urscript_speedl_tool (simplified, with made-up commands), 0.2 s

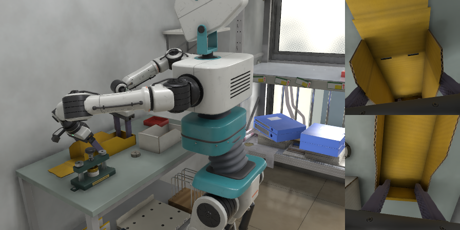R -262 585 1415, -3 99 13, -77 -11 63, 62. L -368 599 1284, 33 86 39, -76 0 65, 115. Base. Camera 1476, -1 32 95, 100 4 0

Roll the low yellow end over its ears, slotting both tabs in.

right: speedl(in_tool([-0.002, 0.023, -0.049, -0.57, 0.03, 0.01]), a=5)
right: rq_move(132)
left: speedl(in_tool([0.000, 0.000, 0.000, 0.00, 0.00, 0.00]), a=5)
left: rq_move(37)
set_base([0.000, 0.000, 0.00])
